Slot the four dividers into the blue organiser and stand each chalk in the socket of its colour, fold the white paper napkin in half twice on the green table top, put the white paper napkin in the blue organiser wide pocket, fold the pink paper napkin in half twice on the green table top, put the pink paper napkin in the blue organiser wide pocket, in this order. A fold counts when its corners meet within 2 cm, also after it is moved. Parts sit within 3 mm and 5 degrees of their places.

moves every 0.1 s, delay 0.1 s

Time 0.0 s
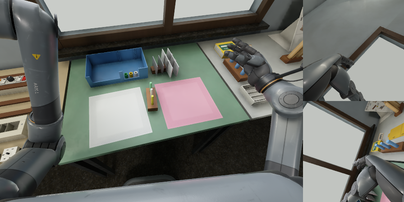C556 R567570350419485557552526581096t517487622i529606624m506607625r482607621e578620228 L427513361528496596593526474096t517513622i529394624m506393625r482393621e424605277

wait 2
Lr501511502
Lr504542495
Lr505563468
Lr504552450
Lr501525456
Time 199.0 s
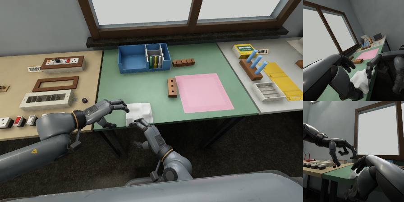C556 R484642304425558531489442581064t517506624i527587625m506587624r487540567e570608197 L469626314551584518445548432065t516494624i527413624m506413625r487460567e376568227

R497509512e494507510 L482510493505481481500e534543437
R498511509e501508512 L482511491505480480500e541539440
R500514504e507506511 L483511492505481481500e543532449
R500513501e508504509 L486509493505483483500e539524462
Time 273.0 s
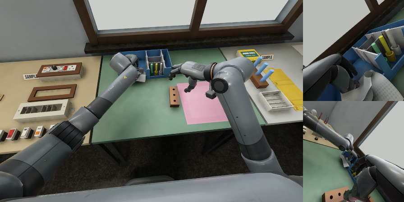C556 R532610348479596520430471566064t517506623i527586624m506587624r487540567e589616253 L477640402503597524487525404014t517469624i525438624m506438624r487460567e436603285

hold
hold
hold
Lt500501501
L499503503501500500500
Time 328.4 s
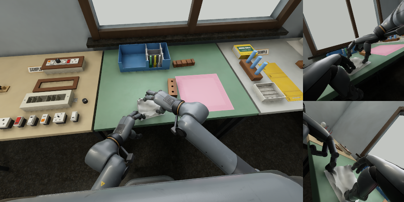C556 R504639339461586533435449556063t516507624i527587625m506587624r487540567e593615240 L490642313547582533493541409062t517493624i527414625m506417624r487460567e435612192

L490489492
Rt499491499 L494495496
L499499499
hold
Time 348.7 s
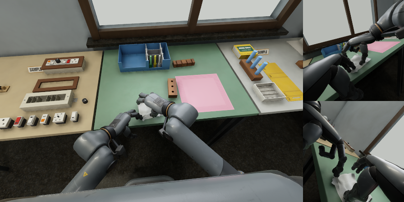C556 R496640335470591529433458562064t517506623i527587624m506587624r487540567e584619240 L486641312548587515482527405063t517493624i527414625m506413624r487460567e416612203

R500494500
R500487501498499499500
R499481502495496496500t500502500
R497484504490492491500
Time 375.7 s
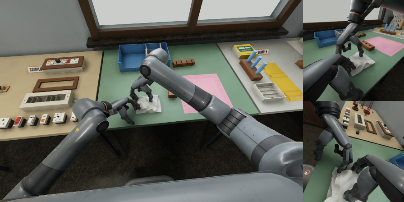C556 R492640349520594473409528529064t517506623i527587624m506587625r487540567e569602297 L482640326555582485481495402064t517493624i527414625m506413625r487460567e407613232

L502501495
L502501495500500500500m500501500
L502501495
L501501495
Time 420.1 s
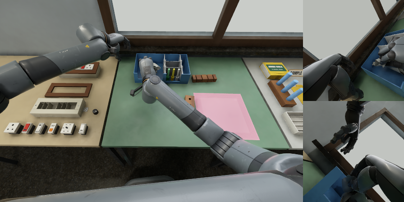C556 R494625397504552585479417551000t517535624i524552625m506551624r487541560e565614282 L464614402511597521457524413064t517493624i527413624m506413625r487460567e403563294

R509468502511495494500
R511468503509496495500
R514468503507497496500
R517470502506498497500
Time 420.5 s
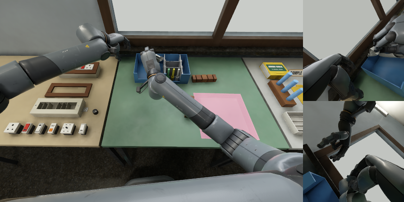C556 R497611398501537593468412535000t517535624i524552625m506551624r487541560e572611283 L464614402511597521457524413064t517493624i527413624m506413625r487460567e403563293

R521474502505498498500
R524480502504498499500
R524486501503499499500
R521491501502499500500
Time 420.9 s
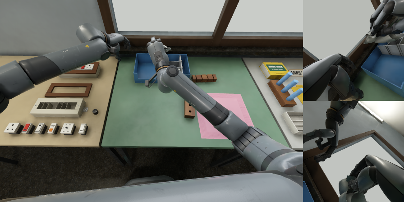C556 R506599399499530595463411527000t517535624i524552625m506551624r487541560e581608284 L464614402511597521457524413064t517493624i527413624m506413625r487460567e403563294

R514495500
R506498500
hold
R500500500
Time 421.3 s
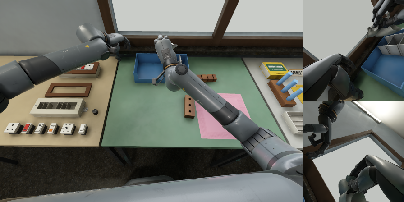C556 R512597399498528596463411526000t517535624i524552625m506551624r487541560e586606282 L464614402511597521457524413064t517493624i527413624m506413625r487460567e403563293

hold
hold
R498509502
R495518504
R493523505500499500500
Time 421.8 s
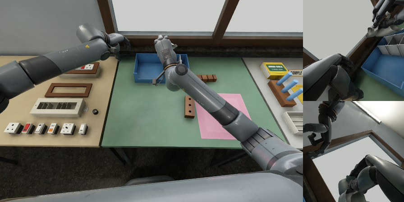C556 R512598400499528596463411526000t517535624i524552625m506551624r487541560e585607282 L464614402510597521457524413064t517493624i527413624m506413625r487460567e403563294

R493523505
R494524505
R494524504499499500500
R493523504497499500500
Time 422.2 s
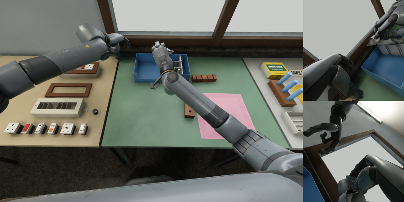C556 R509608402498528596463411525000t517535624i524552625m506551624r487541560e580610282 L464614402510597521457524413064t517493624i527413624m506413625r487460567e403563293

R492523503496500500500
R492523503496501500500
R492523502495501500500
R492523502491502501500
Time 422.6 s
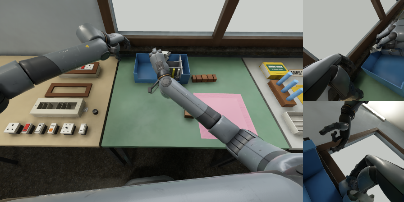C556 R506618403497533595463412529000t517535624i524552625m506551624r487541560e575611282 L464614402510597521457524413064t517493624i527413624m506413625r487460567e403563293

R492522501487504502500
R492518500484506503500
R491516499483506504500
R489514497482506506500
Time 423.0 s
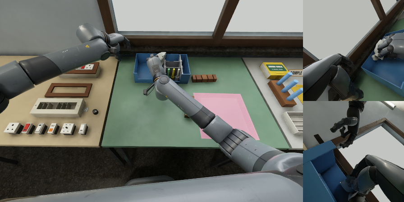C556 R503628403502548588468417546000t517535624i524552625m506551624r487541560e570612283 L464614402510597521457524413064t517493624i527413624m506413625r487460567e403563293

R488513496483506507500
R484510494484505507500
R481507491485504507500
R481505491488503506500
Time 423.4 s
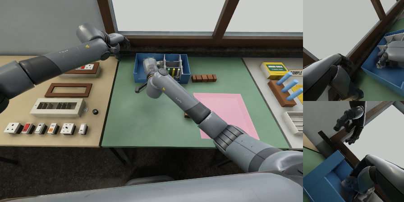C556 R497635401503568573480429567000t517535624i524552625m506551624r487541560e566611286 L464614402510597521457524413064t517493624i527413624m506413625r487460567e403563293

R485503492491502505500
R492502496495501503500
hold
R500500500
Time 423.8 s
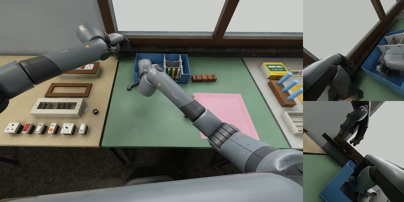C556 R491637398500578563487438577000t517535624i524552625m506551624r487541560e562610288 L464614402511597521457524413064t517493624i527413624m506413625r487460567e403563294

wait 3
Rt500505499i500499499m500500499
Rt500501499i500504500m500505500r500499503
Rt500496500i501511500m500512500r500499505
Rt500493500i501512500m500513500r500500506
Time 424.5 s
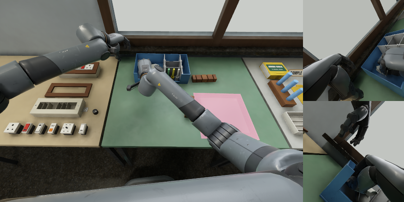C556 R491637398500578563487438577001t517536623i524553625m506552624r487541561e562610288 L464614402511597521457524413064t517493624i527413624m506413625r487460567e403563293

Rr500500504
hold
hold
R500500500
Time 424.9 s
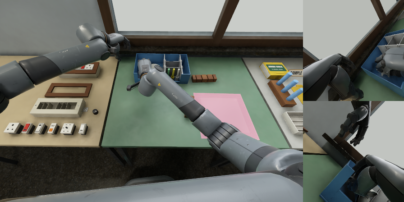C556 R491637398500578563487438577020t517529623i525565625m506565624r487541566e562610288 L464614402511597521457524413064t517493624i527413624m506413625r487460567e403563293

hold
R500500500
hold
R500501500
R500498497
R500493492
R500488487
R501484484
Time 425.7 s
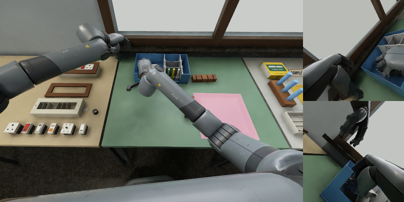C556 R491636396500578563487438577020t517529623i525565625m506565624r487541566e562611287 L464614402511597521457524413064t517493624i527413624m506413625r487460567e403563293

R502481483499500500500
R504480482
R509480483499500501500
R516481485499500503500
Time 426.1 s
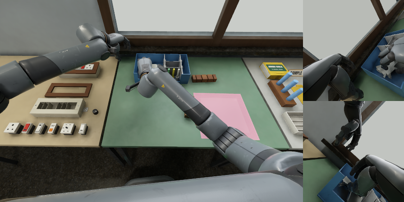C556 R492628389500578562487438578020t517529623i525565625m506565624r487541566e567612284 L464614402511597521457524413064t517493624i527413624m506413625r487460567e403563293

R521484488498501504500
R522486490498501503500
R520489491498500503500
R516491493e509504488
